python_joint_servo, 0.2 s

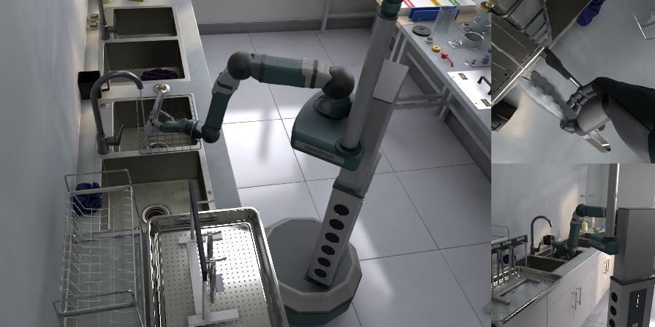R joints -18 81 88 -91 -87, 714 179 138, 94 -33 13, 31 94 16, 26, tips 15 26 125, 24 68 125, 6 65 126. Torso joints 772. Base. Camera -214 1374 1376, 28 -65 -71, -89 -45 7
arm.servo_j([-0.316, 1.417, 1.532, -1.581, -1.522])
arm.gripper.move(0.026)
arm.move_thumb(0.015, 0.026, 0.125)
arm.move_index(0.024, 0.068, 0.125)
arm.move_middle(0.006, 0.065, 0.126)
torso.move(0.772)
base.move(0.000, 0.000, 0.000)

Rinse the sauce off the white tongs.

arm.servo_j([-0.329, 1.396, 1.560, -1.559, -1.546])
arm.gripper.move(0.011)
arm.move_thumb(0.015, 0.028, 0.125)
arm.move_middle(0.006, 0.062, 0.125)
